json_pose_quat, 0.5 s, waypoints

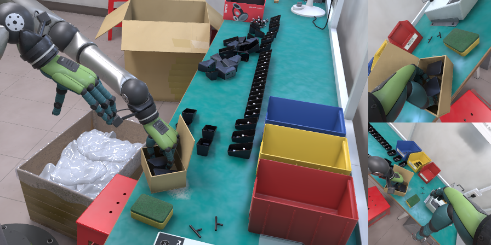R 582 -167 314, 0 0 -100, 99 17 0, 96, tips 15 -12 123, 21 106 124, 4 106 125, -13 107 122, -28 104 102. L 702 32 33, -4 8 -100, -93 37 7, 24, tips 14 -20 124, 15 -72 126, 6 -45 63, -10 -43 56, -22 -42 51. Camera 912 -800 768, -14 81 -57, 98 20 4
{"right": {"position": [0.582, -0.167, 0.314], "rotation": [0.000, 0.644, 0.765, 0.000], "gripper": 0.096, "thumb": [0.015, -0.012, 0.123], "index": [0.021, 0.106, 0.124], "middle": [0.004, 0.106, 0.125], "ring": [-0.013, 0.107, 0.122], "little": [-0.028, 0.104, 0.102]}, "left": {"position": [0.702, 0.032, 0.033], "rotation": [0.005, -0.562, 0.826, 0.043], "gripper": 0.024, "thumb": [0.014, -0.020, 0.124], "index": [0.015, -0.072, 0.126], "middle": [0.006, -0.045, 0.063], "ring": [-0.010, -0.043, 0.056], "little": [-0.022, -0.042, 0.051]}}

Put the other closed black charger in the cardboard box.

{"left": {"position": [0.702, 0.032, 0.044], "gripper": 0.026, "thumb": [0.015, -0.019, 0.125], "index": [0.015, -0.075, 0.126], "middle": [0.006, -0.044, 0.067], "ring": [-0.010, -0.042, 0.059], "little": [-0.022, -0.040, 0.053]}}
